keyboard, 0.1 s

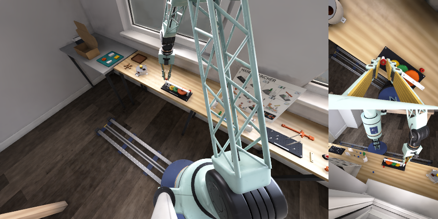R 20 687 792, 0 100 1, 100 0 -10, 23. Base. Camera 805, 0 84 54, 100 0 0

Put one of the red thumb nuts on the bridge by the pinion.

> d1 f1 x22
